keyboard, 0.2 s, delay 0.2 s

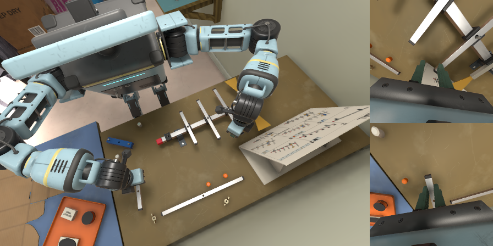R -254 681 57, 0 100 -1, 97 0 23, 14. L 153 662 256, 0 100 0, 60 -1 80, 32. Base. Camera 779, -8 91 41, 100 9 0

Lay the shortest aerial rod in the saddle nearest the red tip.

R> d18 r10 w41 q2 x14 L> a23 f4 s34 q8
